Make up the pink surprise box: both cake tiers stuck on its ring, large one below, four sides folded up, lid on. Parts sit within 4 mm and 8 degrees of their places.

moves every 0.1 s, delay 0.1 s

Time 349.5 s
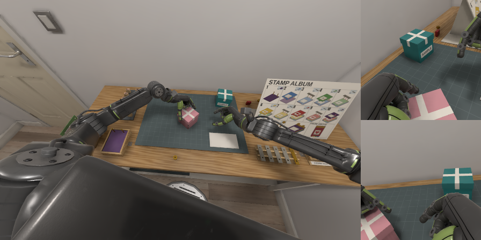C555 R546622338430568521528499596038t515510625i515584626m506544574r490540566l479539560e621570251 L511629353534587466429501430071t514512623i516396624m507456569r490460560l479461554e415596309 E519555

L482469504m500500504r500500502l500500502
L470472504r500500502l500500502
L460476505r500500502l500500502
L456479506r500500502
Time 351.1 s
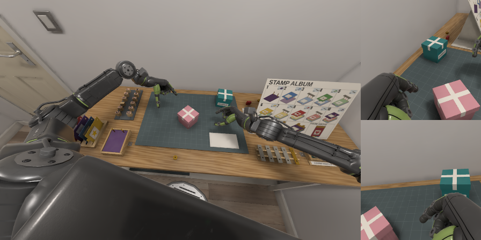C555 R547621337430568520527500596038t515510625i515584626m506544574r490540566l479539560e623568249 L484609358534588466429501430073t515513623i516394623m507456574r490459566l478461560e397581305 E519555

done
